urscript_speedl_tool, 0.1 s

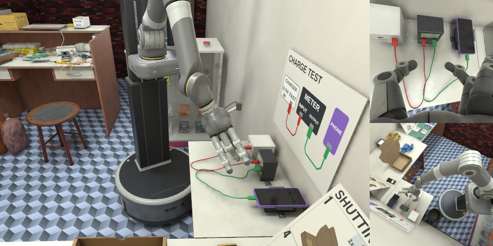R 181 534 691, 54 82 -18, -7 -18 -98, 67, tips 0 -47 173, 30 123 159, 0 44 175, -30 123 159. Base. Camera 644, 0 52 85, 100 0 0

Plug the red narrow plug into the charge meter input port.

speedl(in_tool([-0.048, 0.042, -0.117, 0.00, 0.00, 0.00]), a=5)
rq_move(138)
set_thumb([0.000, 0.000, 0.000])
set_index([0.000, 0.000, 0.000])
set_middle([0.000, 0.000, 0.000])
set_ring([0.000, 0.008, -0.011])
set_base([0.000, 0.000, 0.00])
